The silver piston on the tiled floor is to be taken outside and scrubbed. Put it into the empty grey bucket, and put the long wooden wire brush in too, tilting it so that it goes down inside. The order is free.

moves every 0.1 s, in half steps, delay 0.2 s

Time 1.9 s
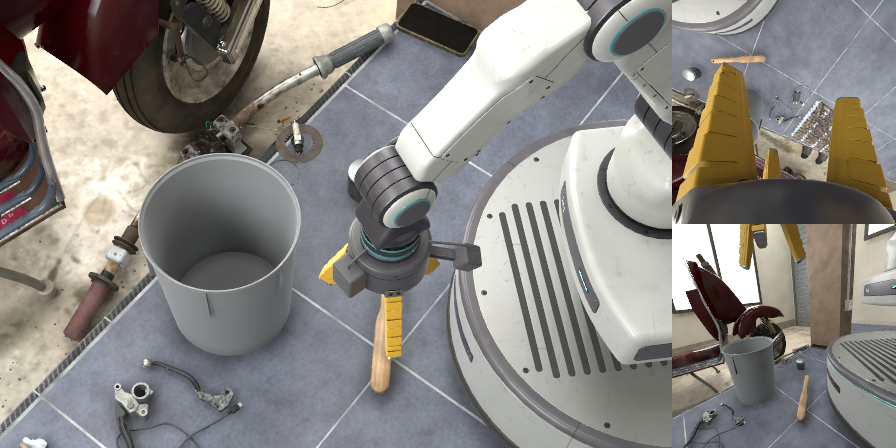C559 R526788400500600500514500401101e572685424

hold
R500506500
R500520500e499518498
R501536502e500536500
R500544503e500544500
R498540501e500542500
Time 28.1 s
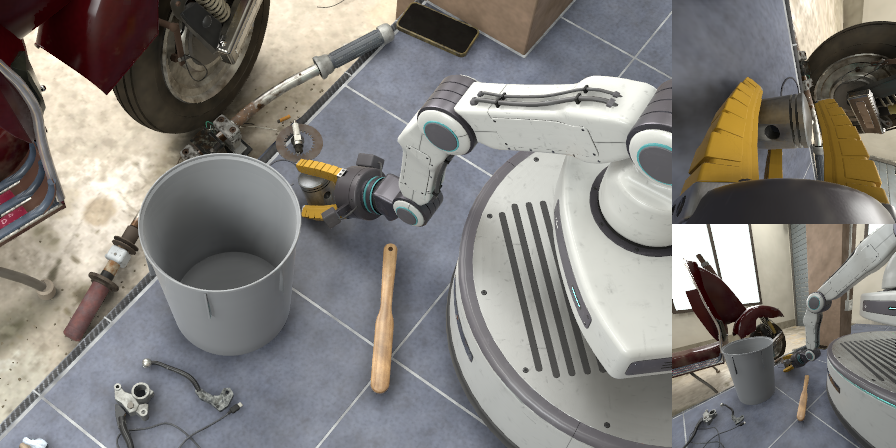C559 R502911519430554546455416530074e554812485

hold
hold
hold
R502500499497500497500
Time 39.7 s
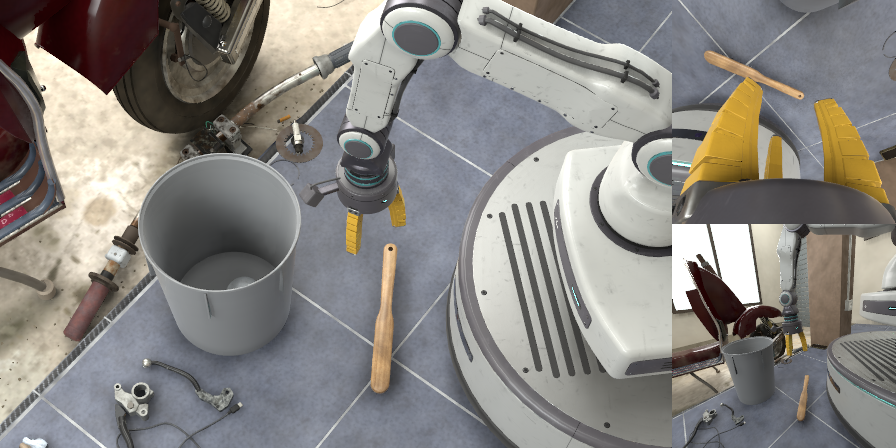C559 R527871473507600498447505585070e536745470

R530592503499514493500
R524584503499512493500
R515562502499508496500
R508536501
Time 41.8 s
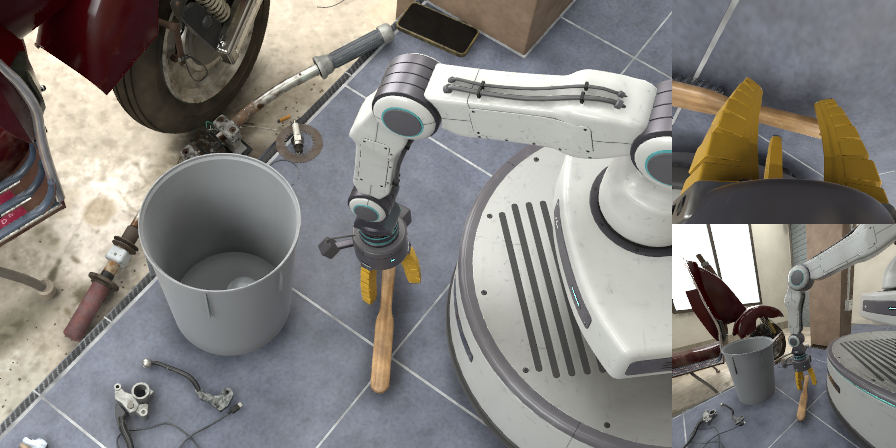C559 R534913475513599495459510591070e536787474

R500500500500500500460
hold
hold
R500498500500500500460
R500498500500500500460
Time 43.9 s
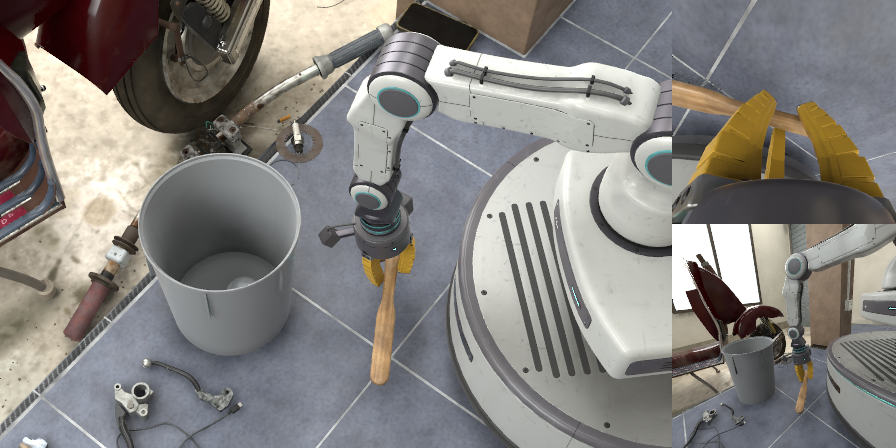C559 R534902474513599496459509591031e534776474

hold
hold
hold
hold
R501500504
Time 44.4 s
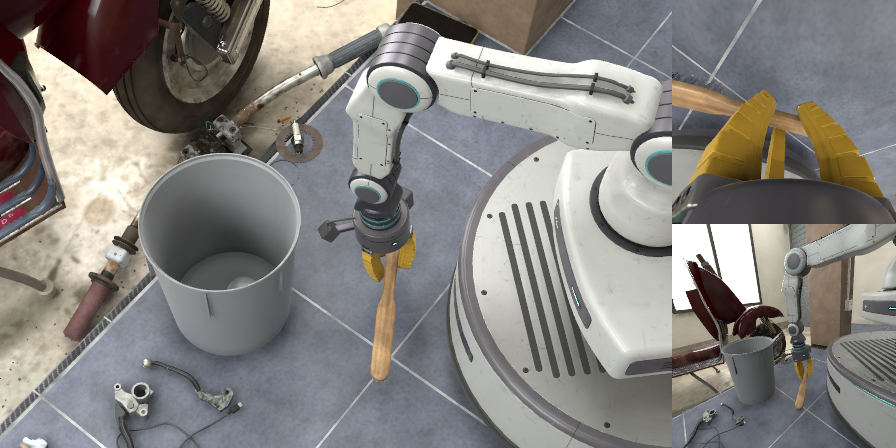C559 R534899474513599495459510591031e534773474

hold
R501498504
hold
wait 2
R498486501500496503500
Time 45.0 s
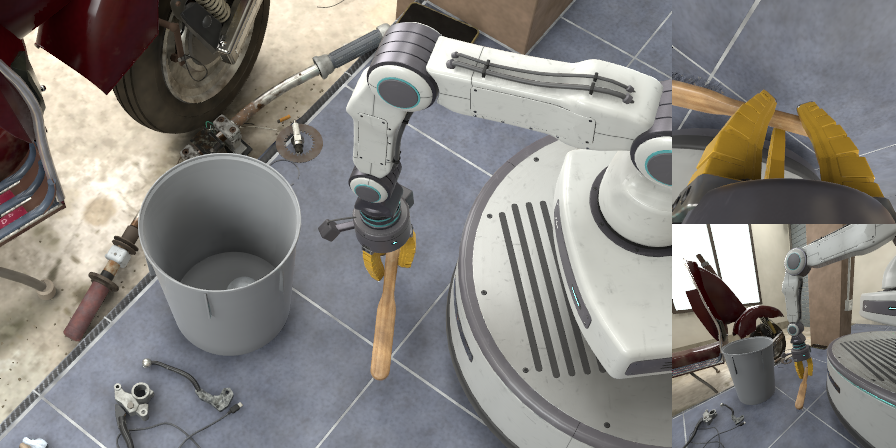C559 R534899475513599495459510591031e534773475

R494470502500492506500
R486442502501488510500
R480420502502482514500
R477404501503478516500
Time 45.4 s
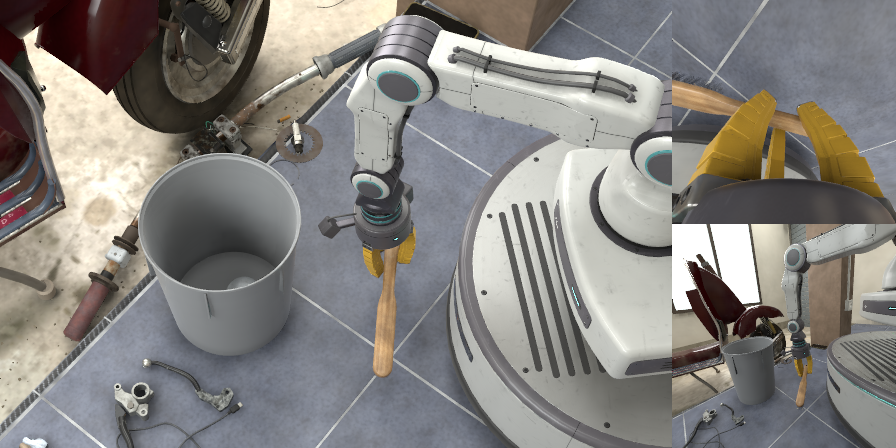C559 R533895475510599496455508589031e534770475

R477396501505476517500
R476394500506476519500
R475394498506476519500
R472394498507474517500
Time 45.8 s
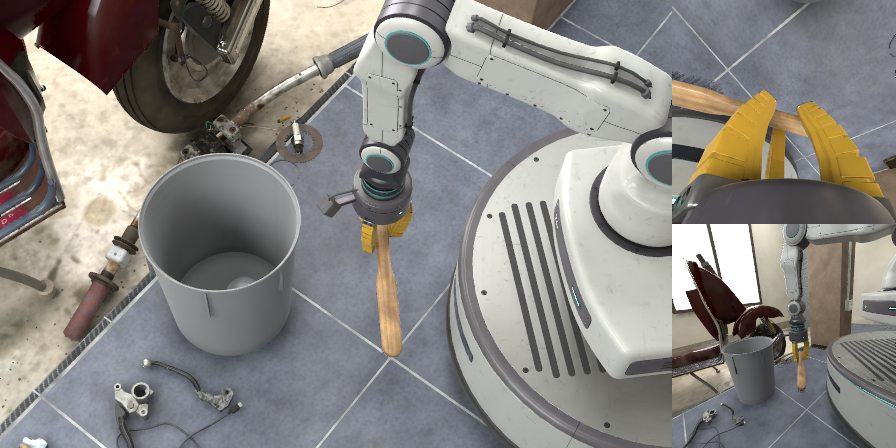C559 R528873475497600501441497580031e535749473

R468396496507472517500
R465398496509472516500
R460402497510472518500
R456408496512470519500
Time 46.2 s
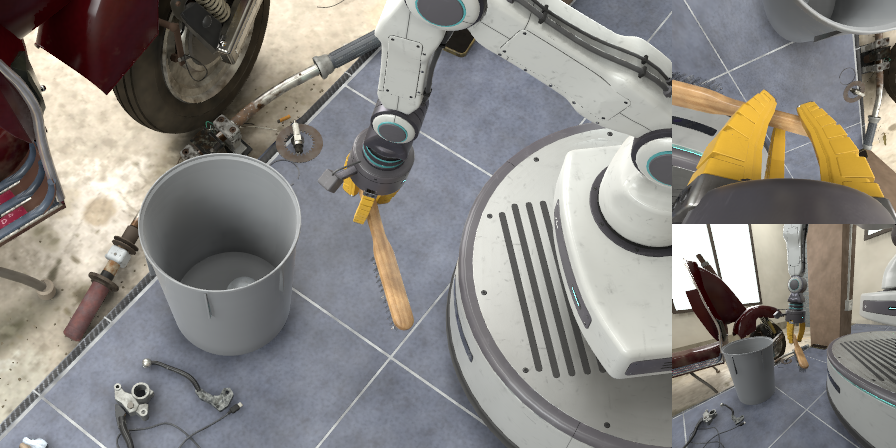C559 R522850475483598505427483566031e542727469

R454414496513470518500
R451420495512470516500
R449428494513470515500
R447434494513470515500
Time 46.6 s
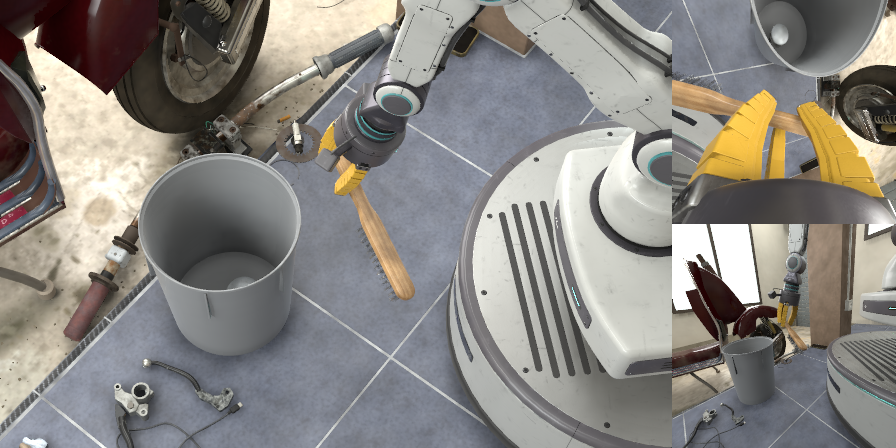C559 R512830474468594509417467546031e552711464

R442440495515470517500
R441448496516470515500
R439454495518470514500
R437460494518470514500
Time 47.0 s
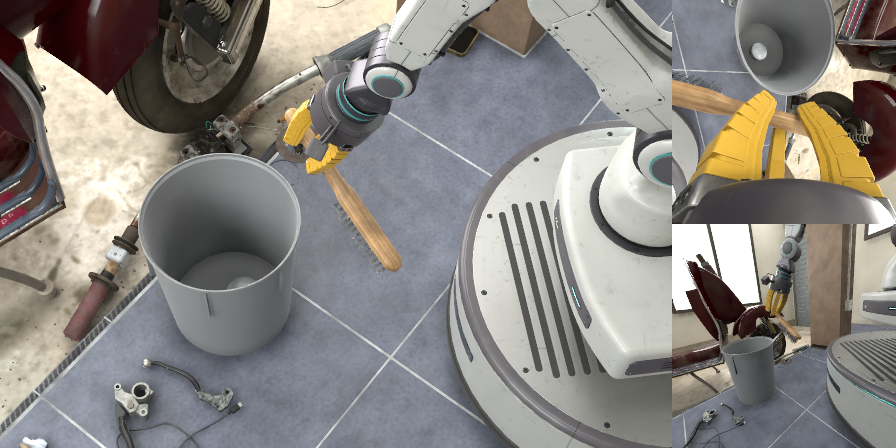C559 R501816474455589511414454522031e558704460

R434466494518472514500
R432474493519472513500
R430478493521470511500
R428484494521472511500
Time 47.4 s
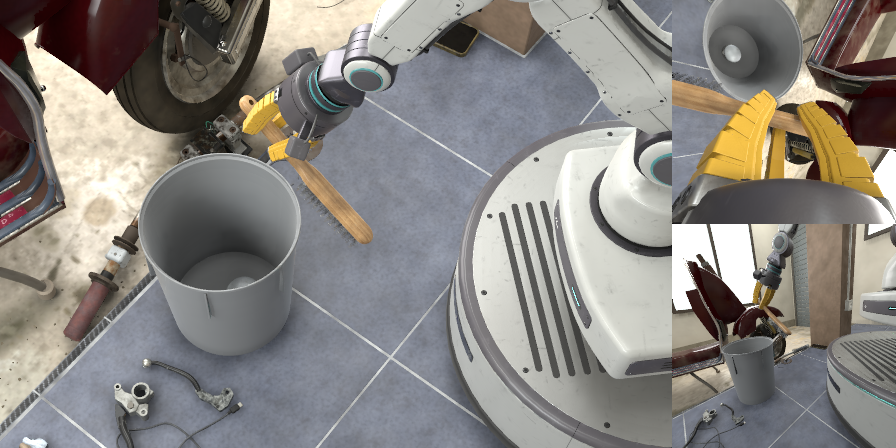C559 R486808473444582512417444495031e558704458

R427490495521472511500
R424496495522472513500
R422500494523474511500
R425506494522476510500
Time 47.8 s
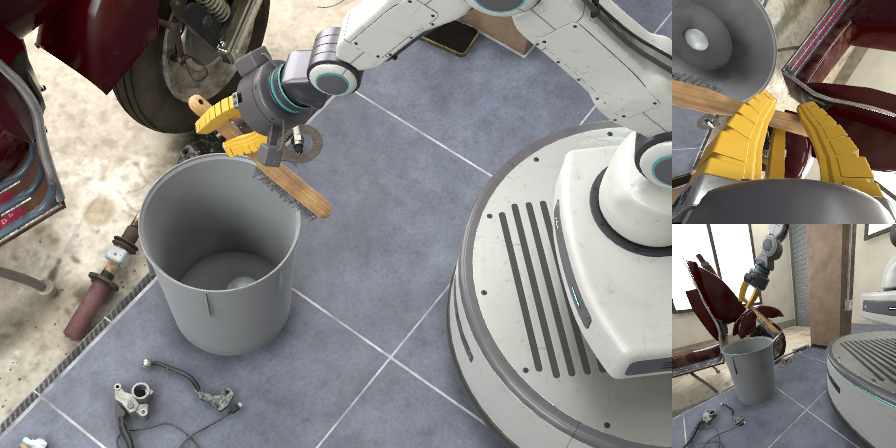C559 R470805472435575512426441468031e554708457

R431510494521478508500
R449510497515484505500
R469506498508490503500
R486502499
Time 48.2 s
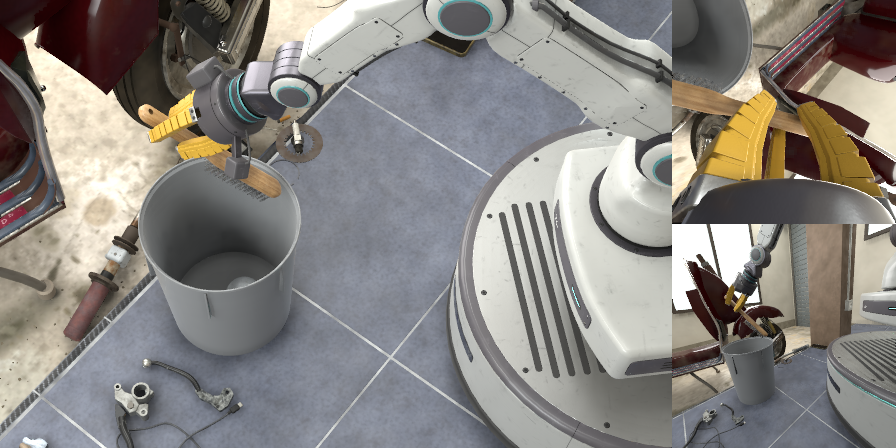C559 R455807471428568511438443446031e546717457

R497498500501498502500
R501498502
hold
R501502502
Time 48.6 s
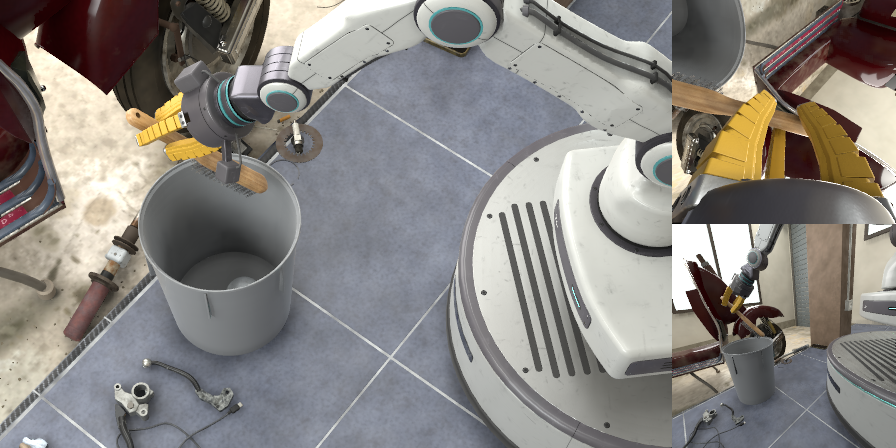C559 R452808471427567511440444443031e544720457

R501510502
R501524502
R501546502
R501564502
R501580502499502498500
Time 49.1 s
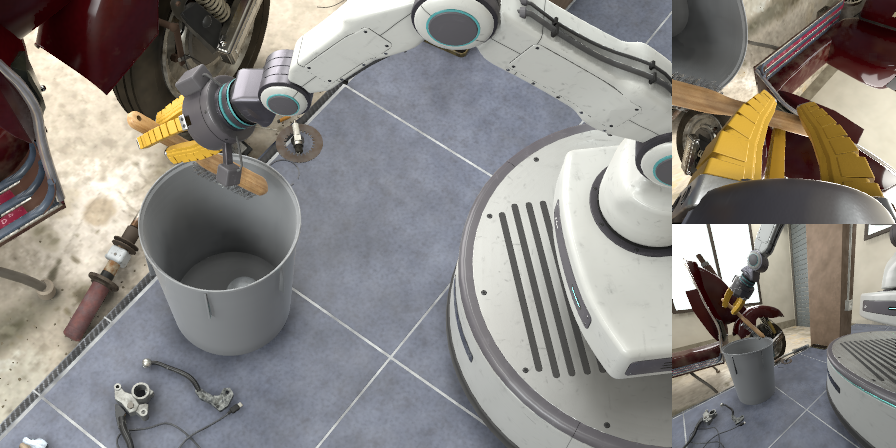C559 R452810471427567511440444443031e543722457

R504586502
R504588502
R501586502
R503588500
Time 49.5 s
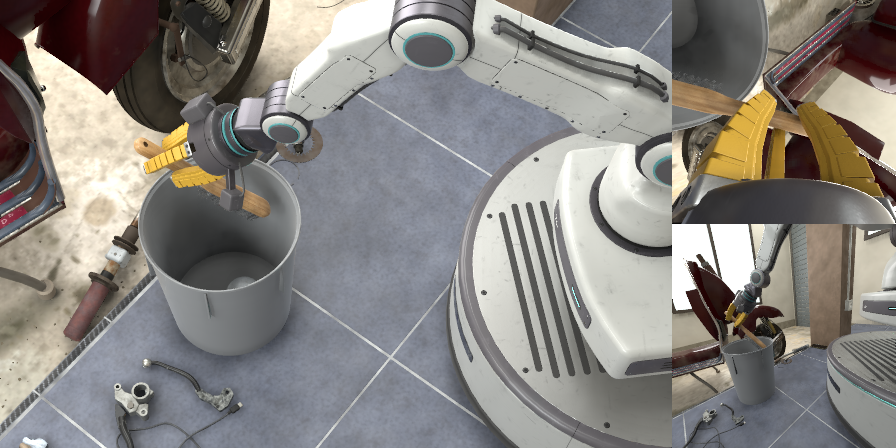C559 R452829471427567511440444444031e535737458

R504588502499502498500
R504588502
R503588503
R503586500
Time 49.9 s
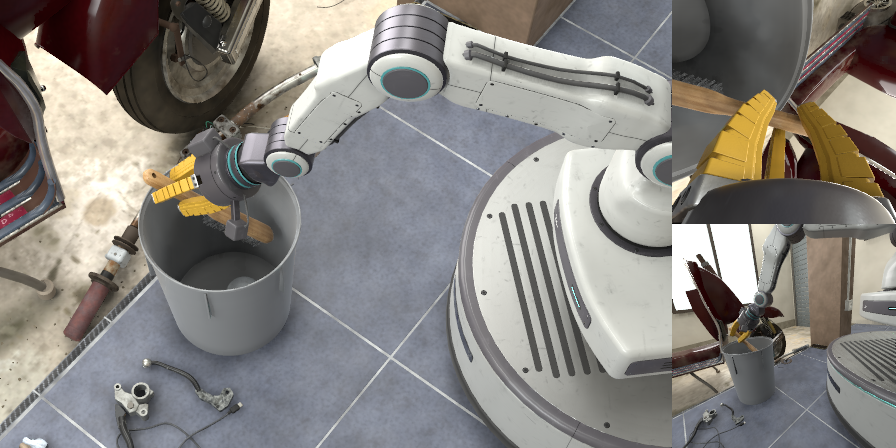C559 R452847471427568511439444444031e532749459

R503580500
R503566500
R501552502
R501536502
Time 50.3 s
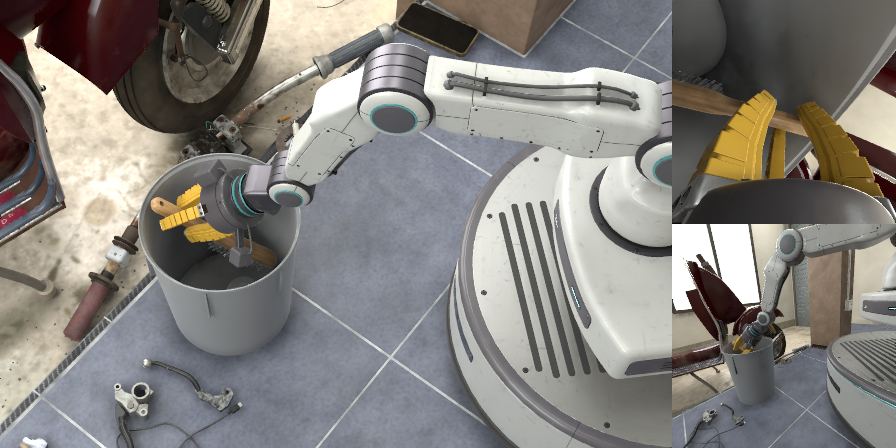C559 R453866471427568511439444444031e530767459

R503524500
R501512502
hold
hold
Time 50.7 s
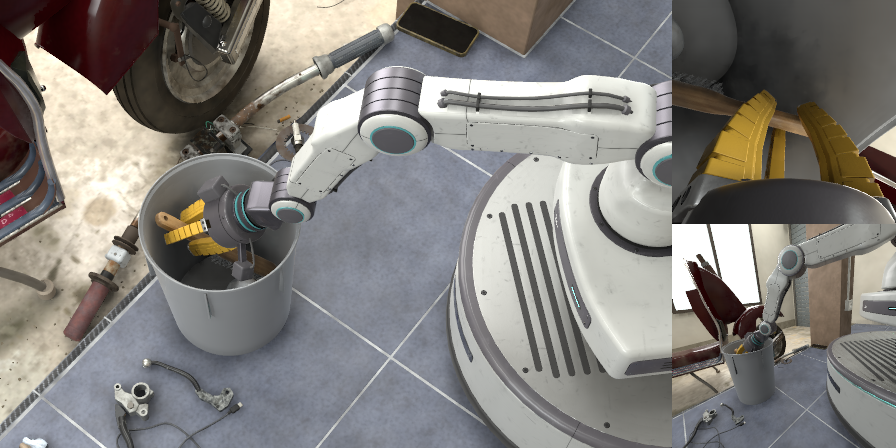C559 R453875471427568511439444444031e531776459

hold
hold
hold
R499498498
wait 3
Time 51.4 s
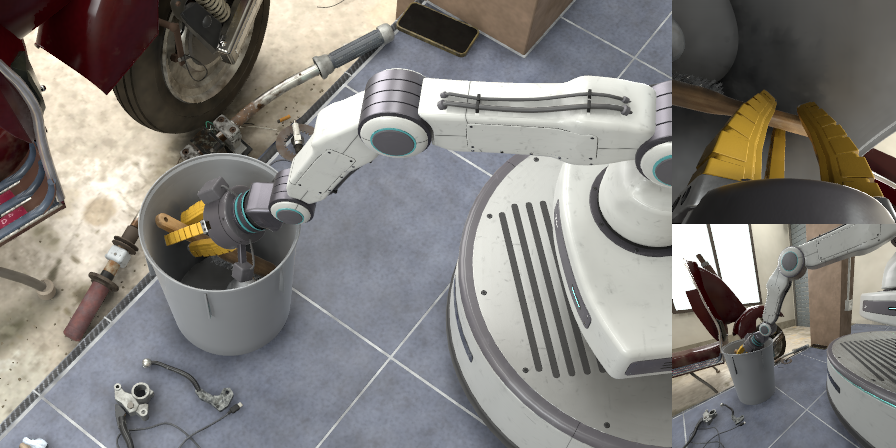C559 R453875471427568511439444444031e531777459

R500500500500500500520
hold
hold
hold
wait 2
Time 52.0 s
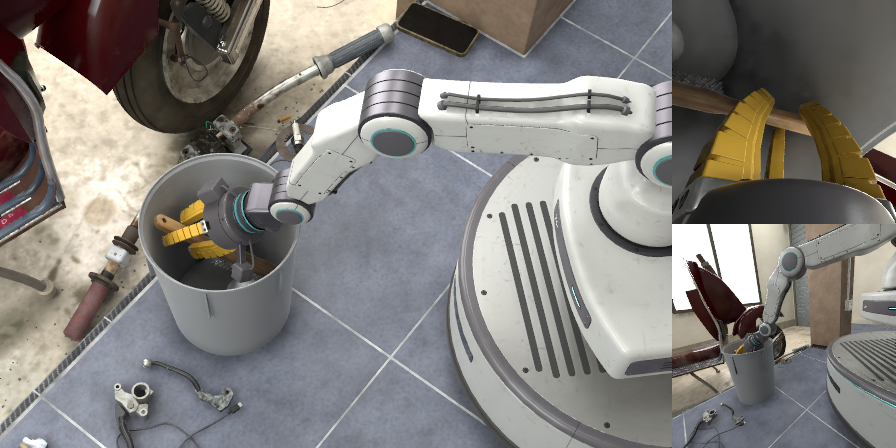C559 R453875471427568511439444444042e531777459

R503492500
R507482499
R511464498
R516446497499500498500
